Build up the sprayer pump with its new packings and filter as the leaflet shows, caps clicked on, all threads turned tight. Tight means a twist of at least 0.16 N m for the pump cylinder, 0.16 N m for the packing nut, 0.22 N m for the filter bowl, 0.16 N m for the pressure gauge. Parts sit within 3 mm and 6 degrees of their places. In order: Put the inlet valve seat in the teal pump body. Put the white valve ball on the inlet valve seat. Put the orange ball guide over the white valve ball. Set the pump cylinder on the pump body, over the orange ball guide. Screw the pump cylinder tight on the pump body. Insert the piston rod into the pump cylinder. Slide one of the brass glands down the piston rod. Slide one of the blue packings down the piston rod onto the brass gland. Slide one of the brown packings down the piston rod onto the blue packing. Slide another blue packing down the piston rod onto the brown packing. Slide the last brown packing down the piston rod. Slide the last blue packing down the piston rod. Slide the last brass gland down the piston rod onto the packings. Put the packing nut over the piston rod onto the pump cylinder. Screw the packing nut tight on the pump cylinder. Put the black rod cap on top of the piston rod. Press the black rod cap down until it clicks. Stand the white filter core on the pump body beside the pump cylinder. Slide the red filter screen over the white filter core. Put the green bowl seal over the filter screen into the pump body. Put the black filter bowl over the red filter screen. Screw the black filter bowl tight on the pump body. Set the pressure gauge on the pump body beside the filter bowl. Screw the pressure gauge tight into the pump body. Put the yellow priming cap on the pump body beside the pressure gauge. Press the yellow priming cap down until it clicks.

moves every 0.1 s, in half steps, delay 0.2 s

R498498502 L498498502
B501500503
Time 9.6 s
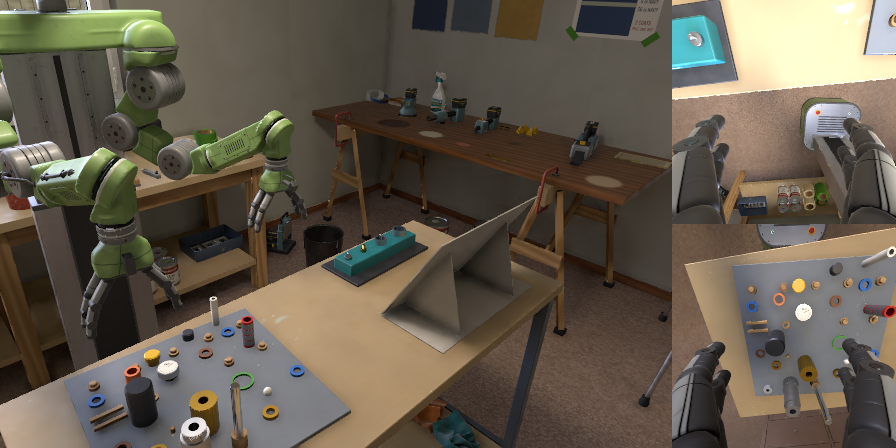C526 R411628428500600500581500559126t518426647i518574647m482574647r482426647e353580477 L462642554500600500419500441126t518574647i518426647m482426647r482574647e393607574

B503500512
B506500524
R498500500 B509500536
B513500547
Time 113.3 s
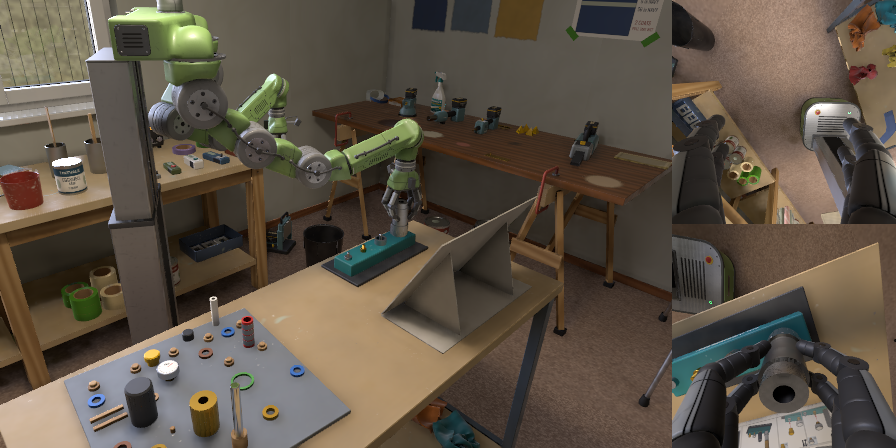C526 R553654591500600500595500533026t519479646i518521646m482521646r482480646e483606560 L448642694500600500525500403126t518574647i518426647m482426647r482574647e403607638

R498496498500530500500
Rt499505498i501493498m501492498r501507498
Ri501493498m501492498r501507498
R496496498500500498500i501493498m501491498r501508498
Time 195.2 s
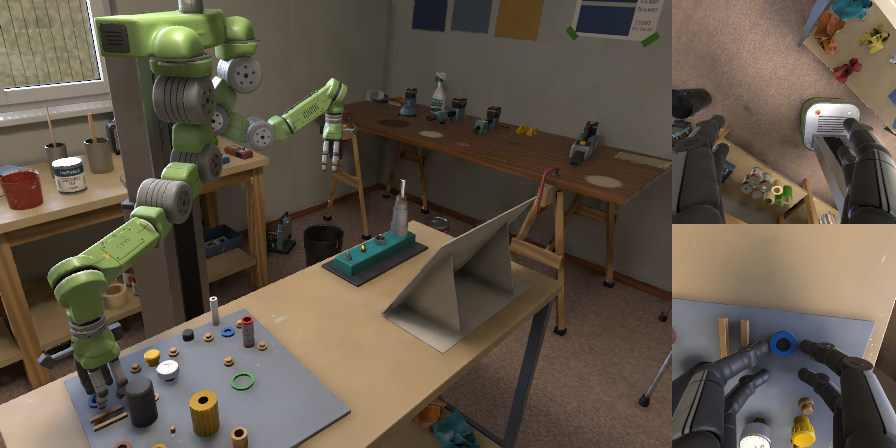C526 R389677429500600500428500569034t518475647i518525646m482524647r482475647e404608504 L500642677500600500484500401126t518574647i518426647m482426647r482574647e437607643

R498500502t500508497i500488496m500491496r500510496
Rt500508497i500489496m500490496r500511496
Rt500510498i500488496m500490497r500511497
Rt500510497i500486495m500493498r500507498
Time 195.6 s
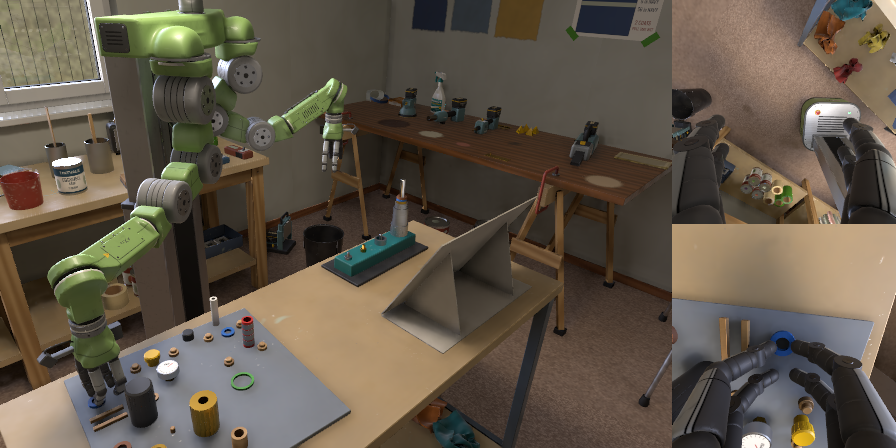C526 R389677429500600500428500569015t518485646i518515646m482512645r482487645e404608504 L500642677500600500484500401126t518574647i518426647m482426647r482574647e437607643

R500502502t500511496i500485494m500493497r500506497
Rt500511495i500483493m500492496r500507496
Rt500512495i500482493m500491496r500508496
R500502502502500500500t500513495i500481492m500491496r500509496
hold
R500498502
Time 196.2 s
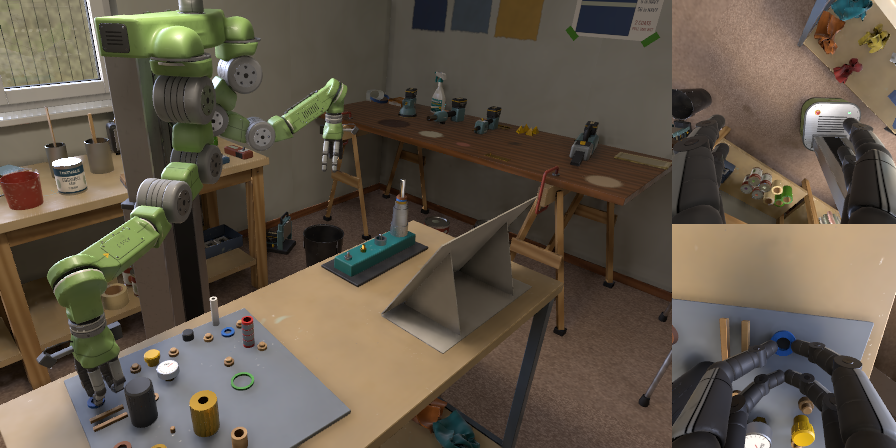C526 R389677429500600499428500569014t519486647i518516647m482506643r482494643e404608504 L500642677500600500484500401126t518574647i518426647m482426647r482574647e437607643

R500480502t500512495r500508496
R500454502i500482493m500492497r500508497
R500424500t500511495i500483493m500493497r500507497
R504408500
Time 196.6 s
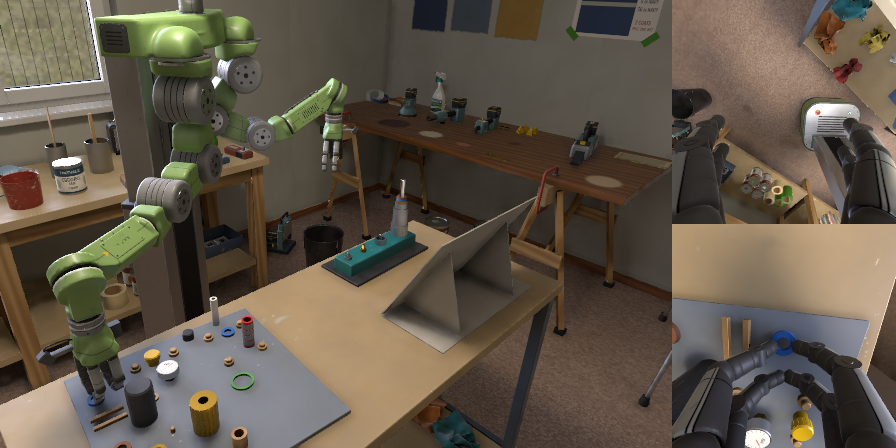C526 R389676429500600500428500569014t519486647i518516647m482506643r482494643e404607504 L500642677500600500484500401126t518574647i518426647m482426647r482574647e437607643

R532414501m500494497r500506497
R564430501t500510496i500484494
R596446502
R614454504
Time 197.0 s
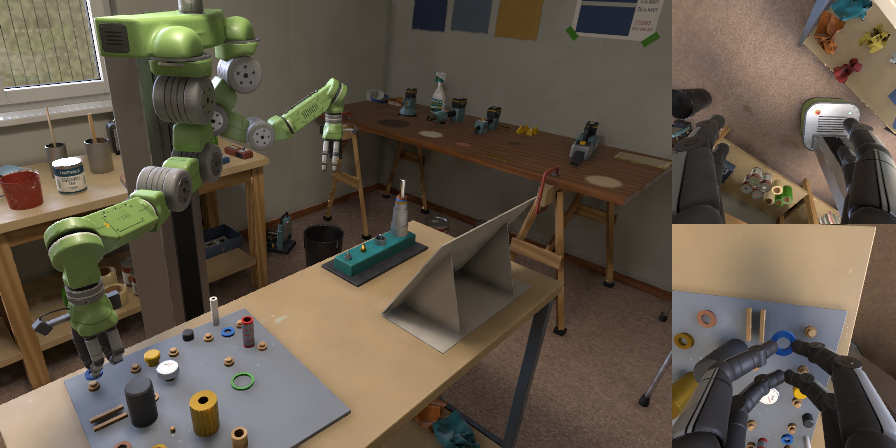C526 R393657429500600500428500569014t519486647i518516647m482506644r482494644e405601504 L500642677500600500484500401126t518574647i518426647m482426647r482574647e437607643

R624460511
R623464517
R621468522500502498500
R622470528
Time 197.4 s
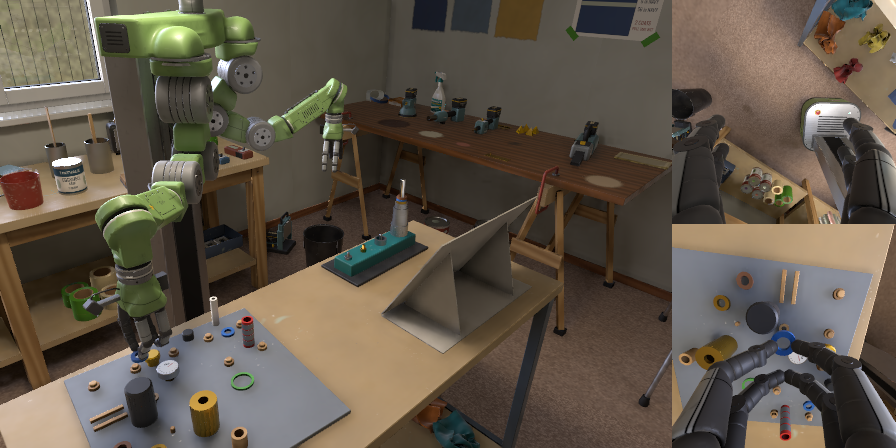C526 R417648430499600500428499569014t519486647i518516647m482506644r482494644e412597506 L500642677500600500484500401126t518574647i518426647m482426647r482574647e437607643

R622470532r500505498
R619474538
R617474542
R616474548
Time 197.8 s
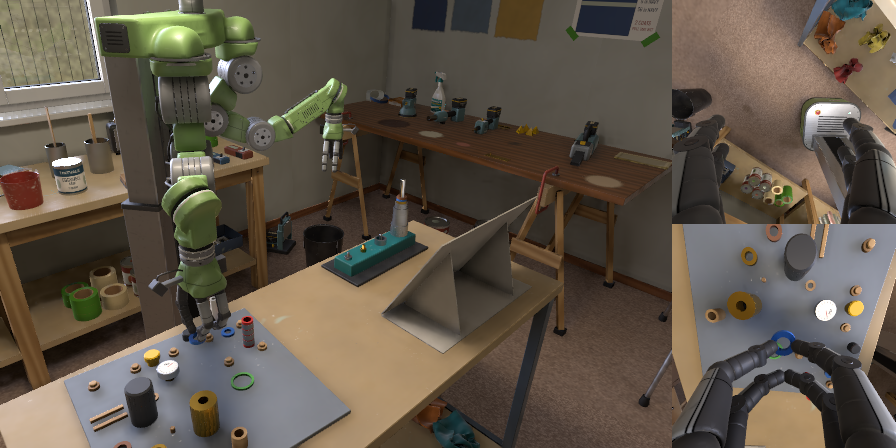C526 R443642436499600500428500570014t519486647i518516647m482506644r482494644e420596508 L500642677500600500484500401126t518574647i518426647m482426647r482574647e437607643

R614476554
R612478558
R609478561
R607478567
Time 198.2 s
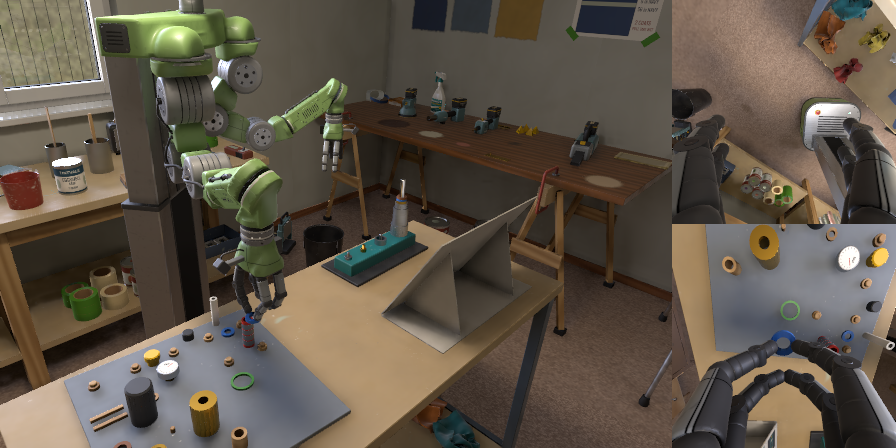C526 R468637447499600500428500570014t519486647i518516647m482506644r482494644e428594510 L500642677500600500484500401126t518574647i518426647m482426647r482574647e437607643

R602478571500502500500
R600480577
R598480581
R595480582
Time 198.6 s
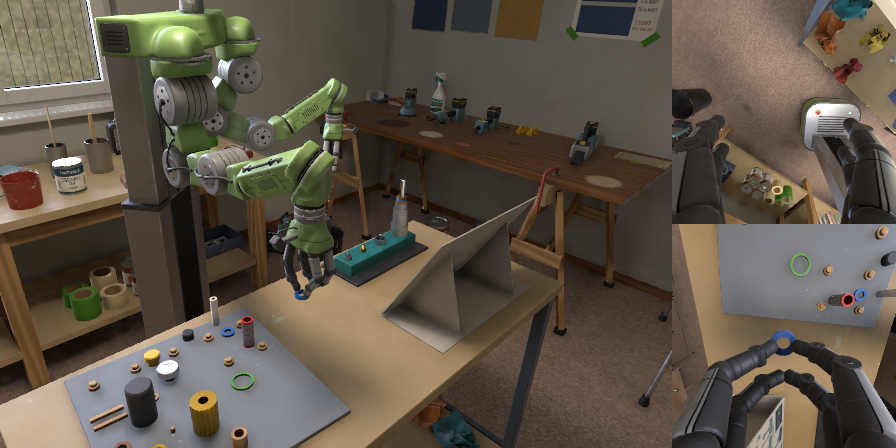C526 R490633461499600499429500570014t519486647i518516647m482506644r482494644e437593513 L500642677500600500484500401126t518574647i518426647m482426647r482574647e437607643

R591480586
R587482590
R584482595
R582480597e548482528
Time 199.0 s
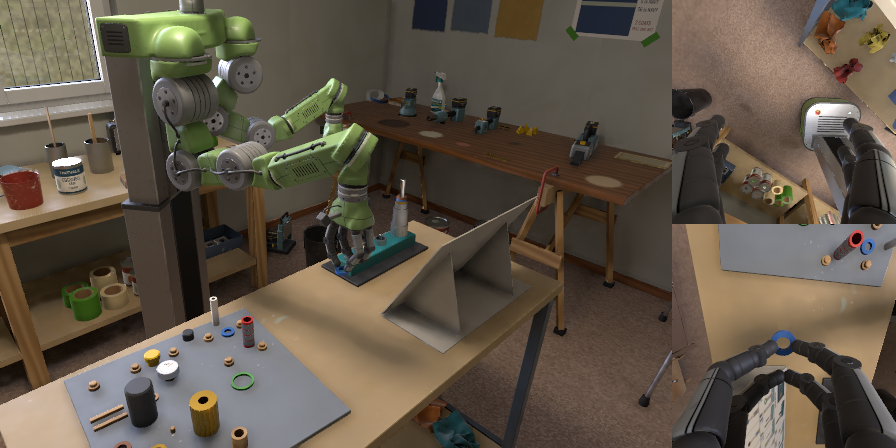C526 R511629479499600499429499571014t519486647i518516647m482506644r482494644e447590516 L500642677500600500484500401126t518574647i518426647m482426647r482574647e437607643

R578480601e545476532
R571482604e545478534
R567484608e545480538
R565482608502502498500e547482540
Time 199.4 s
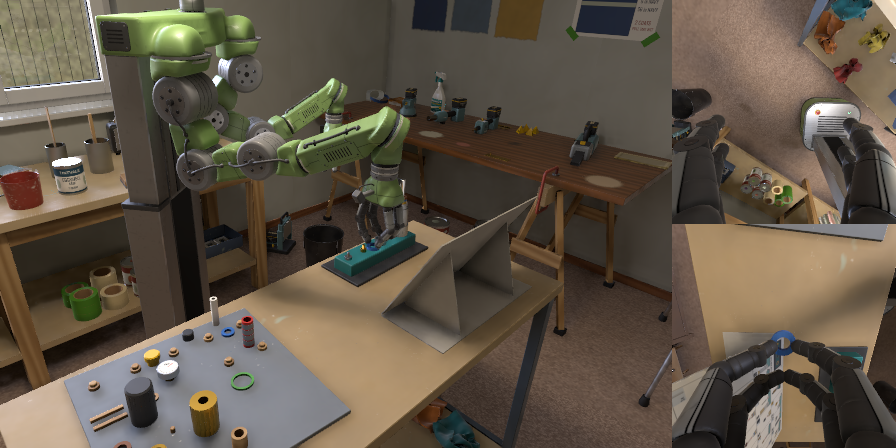C526 R526625497499600499429500570014t519486647i518516647m482506644r482494644e458586523 L500642677500600500484500401126t518574647i518426647m482426647r482574647e437607643

R561482610e549484542
R557482613e546486546
R550482617e542484550
R546482618500500498500
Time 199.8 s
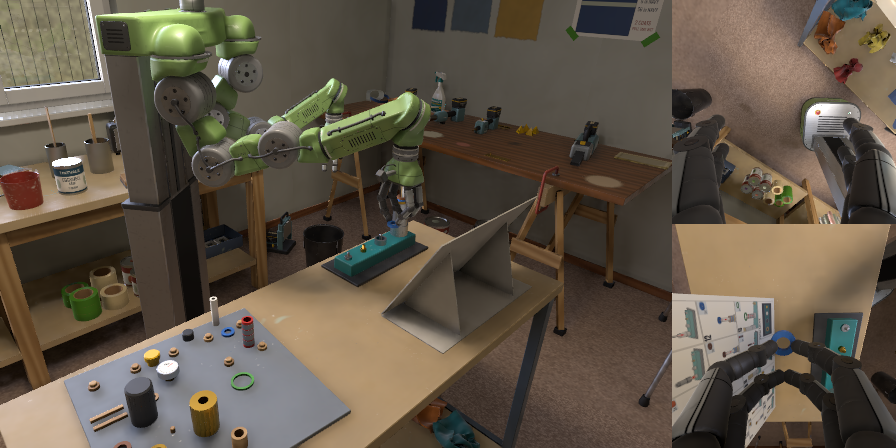C526 R542622523499600500430499571014t519486647i518516647m482506644r482494644e468582531 L500642677500600500484500401126t518574647i518426647m482426647r482574647e437607643

R540482620
R536482619
R530484621
R526484623
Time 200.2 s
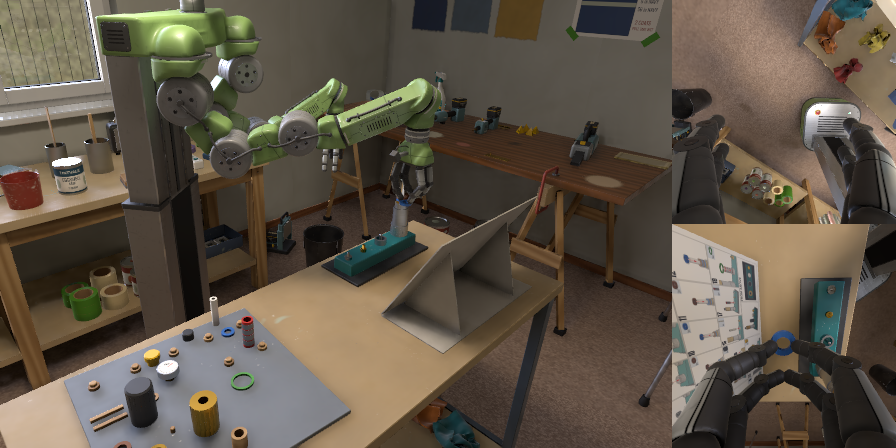C526 R551618548499600499430500571014t519486647i518516647m482506644r482494644e477578542 L500642678500600500484500401126t518574647i518426647m482426647r482574647e437607643

R522484624
R516482624
R510484615
R505486603502502498500
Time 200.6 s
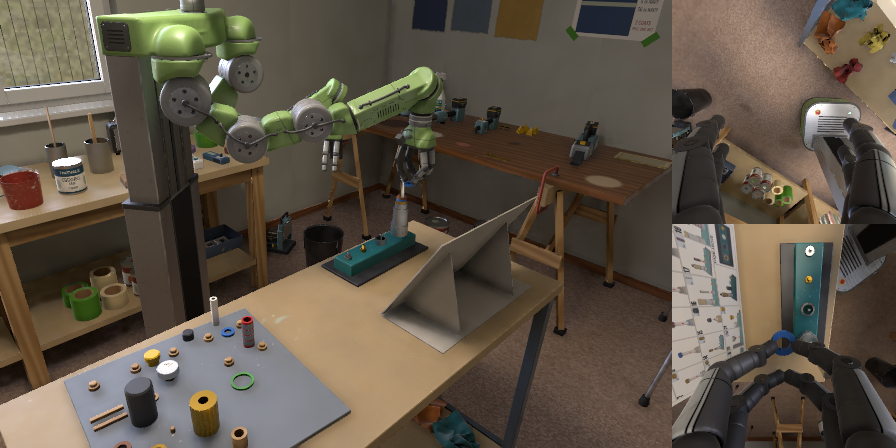C526 R557616575499600499430499571014t519486647i518516647m482506644r482494644e484573556 L500642678500600500484500401126t518574647i518426647m482426647r482574647e437607643

R502490576
R498492552
R498496524
R498496504
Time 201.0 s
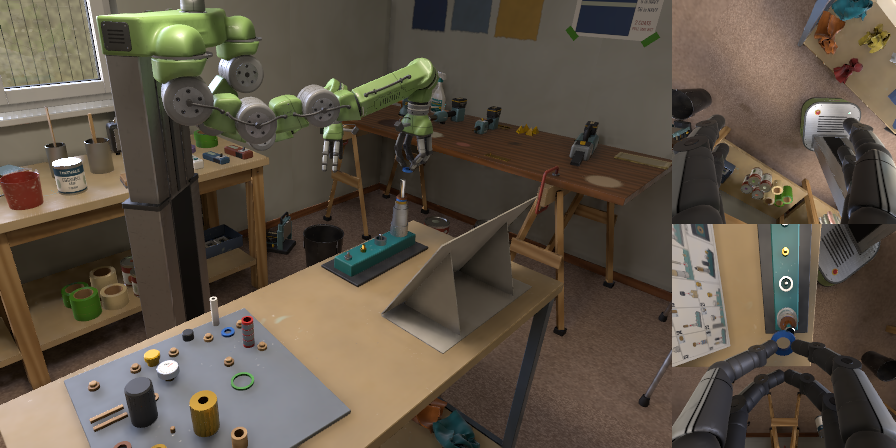C526 R558613595499600500430499572014t519486647i518516647m482506644r482494644e488567568 L500642678500600500484500401126t518574647i518426647m482426647r482574647e437607643

hold
hold
hold
hold
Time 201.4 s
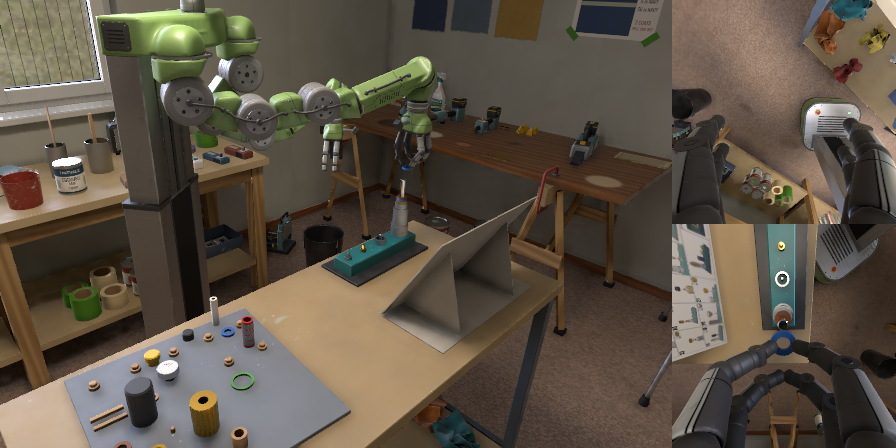C526 R558613597499600500430500572014t519486647i518516647m482506644r482494644e488565570 L500642678500600500484500401126t518574647i518426647m482426647r482574647e437607643

R494500496
R495500494
hold
hold
hold
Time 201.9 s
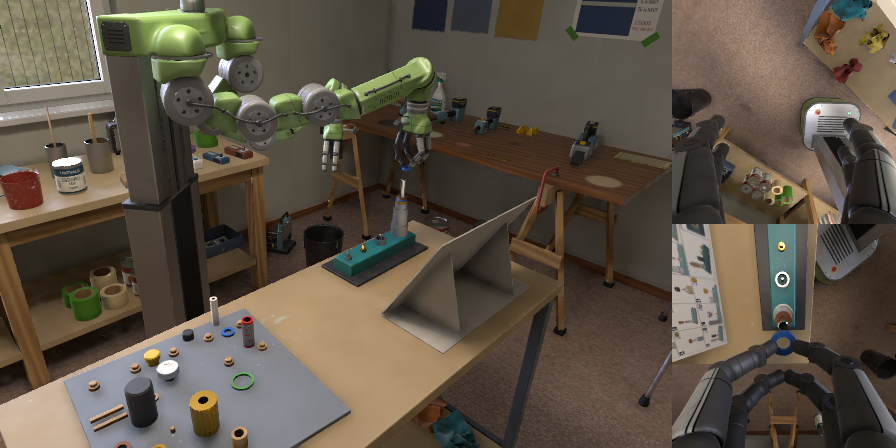C526 R558613597499600500430499572014t519486647i518516647m482506644r482494644e488566569 L500642678500600500485500401126t518574647i518426647m482426647r482574647e437607643

R491506493
R483514489500500498500
R483522487
R485524489
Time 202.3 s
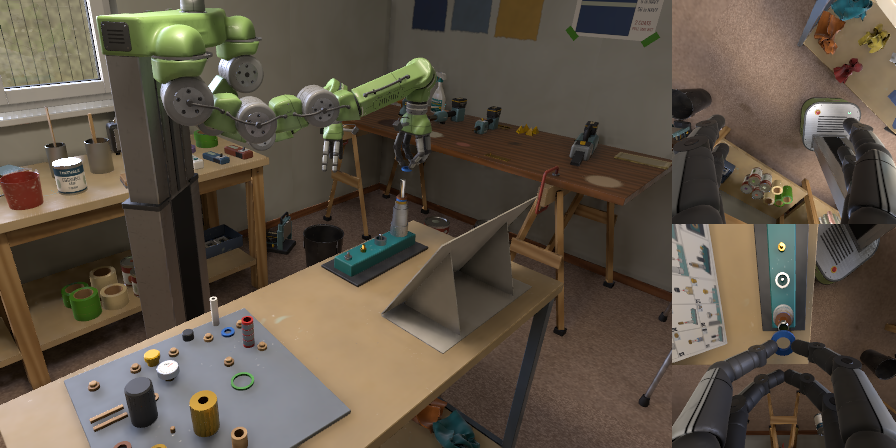C526 R558614596499600500430500572014t519486647i518516647m482506644r482494644e487567569 L500642678500600500484500401126t518574647i518426647m482426647r482574647e437607643

R491522491
R494518496
R496520498
R496524498
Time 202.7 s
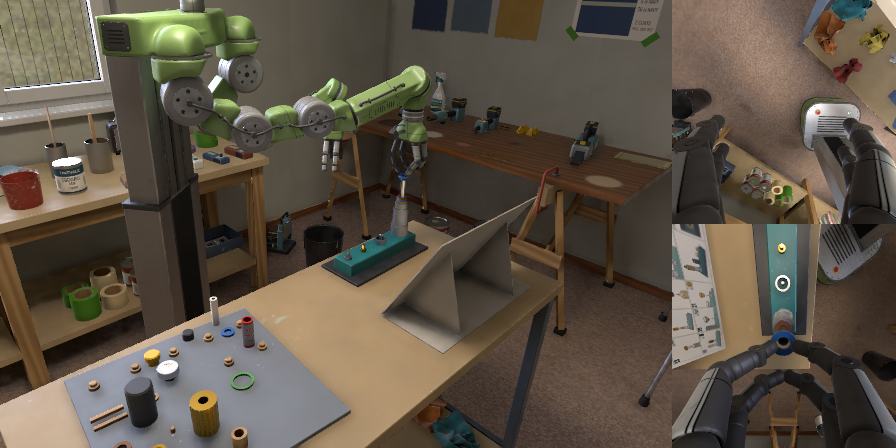C526 R556619594500600500430500572014t519486647i518516647m482506644r482494644e485574568 L500642678500600500484500401126t518574647i518426647m482426647r482574647e437607643

R498532498
R498538498
R496542498
R496540498
